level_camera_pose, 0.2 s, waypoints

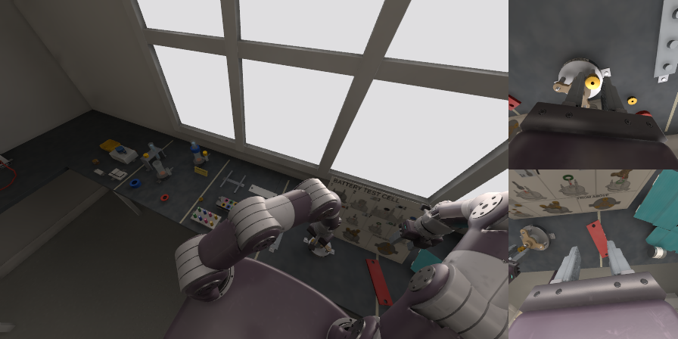R 555 687 234, -1 100 -1, 94 0 -33, 50. L 276 837 295, 0 100 0, -63 0 77, 32. Base. Camera 913, 0 75 66, 100 0 0
R639672308499600499594500467050 L569709324500600500437500577032 B500500500

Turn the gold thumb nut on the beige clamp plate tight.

L569709324500600500437500577016
